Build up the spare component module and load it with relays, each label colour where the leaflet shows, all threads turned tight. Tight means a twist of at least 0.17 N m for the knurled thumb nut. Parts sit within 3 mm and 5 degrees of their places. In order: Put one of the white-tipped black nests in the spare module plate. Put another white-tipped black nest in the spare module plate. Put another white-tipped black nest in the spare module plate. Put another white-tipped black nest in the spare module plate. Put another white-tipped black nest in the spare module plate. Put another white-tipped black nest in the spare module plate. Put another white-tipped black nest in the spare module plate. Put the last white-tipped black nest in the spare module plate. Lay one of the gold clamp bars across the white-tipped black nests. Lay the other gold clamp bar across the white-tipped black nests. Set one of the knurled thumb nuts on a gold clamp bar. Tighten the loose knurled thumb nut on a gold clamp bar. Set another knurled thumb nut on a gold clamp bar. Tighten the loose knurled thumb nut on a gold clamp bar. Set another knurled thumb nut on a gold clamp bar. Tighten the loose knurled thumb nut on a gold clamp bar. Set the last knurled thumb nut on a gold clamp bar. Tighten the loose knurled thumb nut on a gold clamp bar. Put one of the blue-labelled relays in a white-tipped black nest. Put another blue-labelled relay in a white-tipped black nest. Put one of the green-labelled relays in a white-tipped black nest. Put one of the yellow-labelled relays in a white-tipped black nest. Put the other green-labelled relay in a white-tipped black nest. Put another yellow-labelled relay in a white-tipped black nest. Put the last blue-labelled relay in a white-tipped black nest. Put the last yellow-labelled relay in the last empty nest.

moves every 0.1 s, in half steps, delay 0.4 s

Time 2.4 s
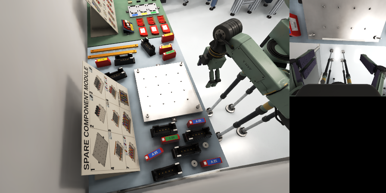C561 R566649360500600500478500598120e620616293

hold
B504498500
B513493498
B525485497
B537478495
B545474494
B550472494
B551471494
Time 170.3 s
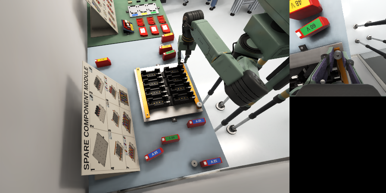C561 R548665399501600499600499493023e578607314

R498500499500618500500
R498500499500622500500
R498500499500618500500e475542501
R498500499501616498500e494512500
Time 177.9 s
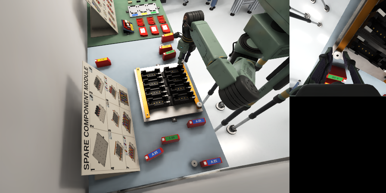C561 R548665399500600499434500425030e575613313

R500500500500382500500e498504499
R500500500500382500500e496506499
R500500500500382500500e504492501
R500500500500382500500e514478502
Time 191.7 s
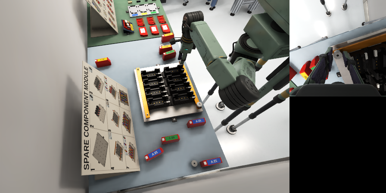C561 R548666399500600499495499400029e575612313

R500500500500384500500e510484501
R500500500500388500500
R502500501500430500500e524466505
R500500500500474500500
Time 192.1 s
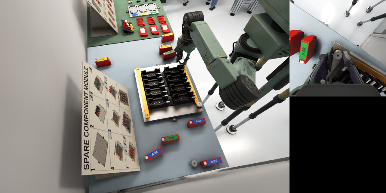C561 R548666399500600499575499434029e575612313

hold
hold
R502500501500502500490
hold
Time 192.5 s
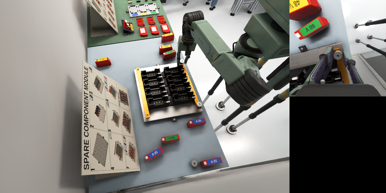C561 R548666399500600499600499492029e578606314

R500500500500500500500
hold
R498500499500508500500
R498500499500546500500
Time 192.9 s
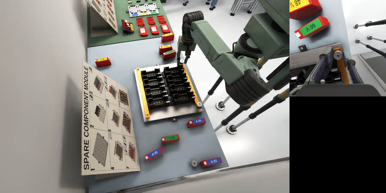C561 R548666399501600500600499492028e578606314

R498500499500588500500
R498500499500608500500e456568493
R498500499500612500500
R498500499502610501500e478542498
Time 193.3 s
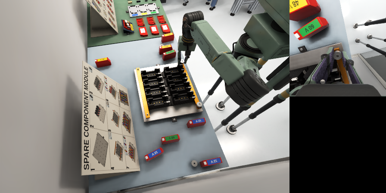C561 R548666399501600499599499485022e578607314

R498500501502612501500e487522500
R498500501500610500500e493508502
R498500501500610500500e500500500
R498500501500610500500e500500500
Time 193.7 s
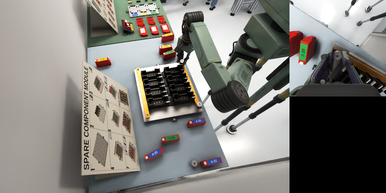C561 R548666399501600499558499419022e570619313

R498500501500610500500e496506501
R498500501500610500500e498502501
R498500501500614500500e502496499
R499500502502610501500e501504498
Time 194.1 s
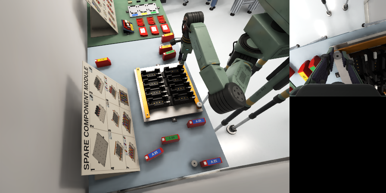C561 R548666399500600499478499402022e569622313

R499500502502612501500e498508501
R499500502500610500500e502496501
R499500502500604500500e496508501
R500500500501564498500
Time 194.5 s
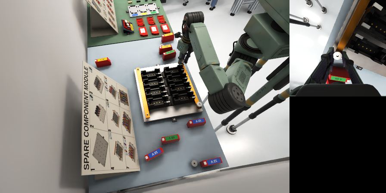C561 R548666399500600499412499452022e568622313

hold
R500498500500504500500
hold
hold
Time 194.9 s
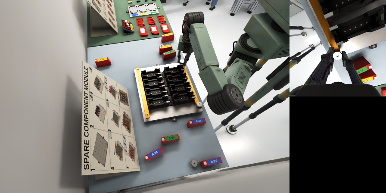C561 R548666399500600500404500526022e568624313

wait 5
R500496500500498500507
hold
hold
hold
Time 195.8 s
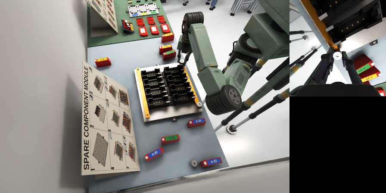C561 R548666399500600500405500531022e567625313

R500502500500478500500
R500502500500438500500
R500500500500412500500
R500500500500402500500
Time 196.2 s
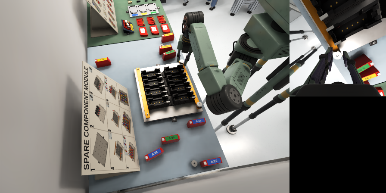C561 R548666399500600500405500530029e567625313

R500500500500402500500e525462501
R500500500500400500500e508488500
R500500500500402500500e500500500
R500500500499400502500e496504499
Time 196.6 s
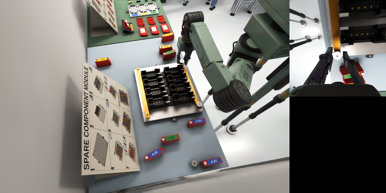C561 R548666399500600500402500481029e571618313

R500498500499422502485e500498500
R500500500500462500500
hold
R500500500500500500500
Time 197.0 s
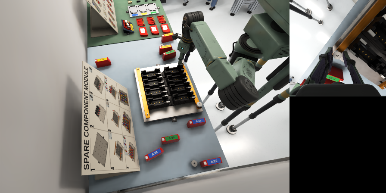C561 R548666399500600499442500419029e574613313

hold
hold
hold
hold
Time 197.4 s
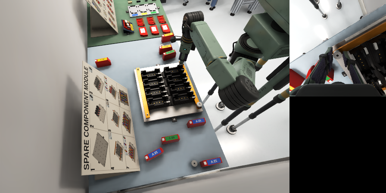C561 R548666399500600499465499407029e574613313

hold
hold
R500500500500514500500
R500500500500540500500
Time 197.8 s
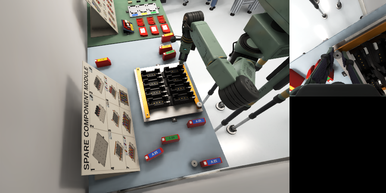C561 R548666399500600499465499407022e574613313

R500500500500558500500
R500500500500562500500
R500500500500560500500
R500500500500554500500
